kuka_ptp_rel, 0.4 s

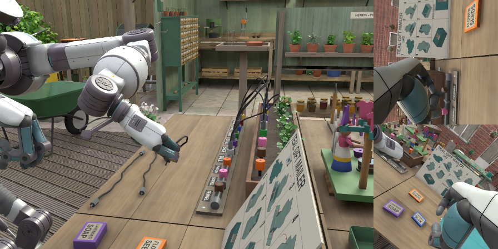R joints 133 95 -81 120 88 -69 16, 599 -498 236, 0 0 -100, 99 17 0, 9, tips 24 37 133, 26 79 135, 9 54 93. L joints 134 9 -102 100 42 -90 45, 787 -126 135, 39 59 -71, -83 56 1, 0, tips 24 -44 133, 27 -70 136, 9 -55 81. Torso joints 288. Base. Camera 1051 -1026 499, -23 93 -28, 97 23 -1

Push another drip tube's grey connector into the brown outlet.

R: PTP_REL {A1 0.10, A2 -0.03, A3 0.12, A4 0.00, A5 0.06, A6 -0.16, A7 0.02}
R: GRIP(9.9)
L: PTP_REL {A1 2.14, A2 -1.01, A3 -9.96, A4 -2.21, A5 -13.51, A6 6.21, A7 -7.79}
L: SET_thumb({thumb_x 0.1, thumb_y -2.0, thumb_z -1.0})
L: SET_index({index_x 0.2, index_y 1.0, index_z -2.0})
SET_torso({t1 -1.2})
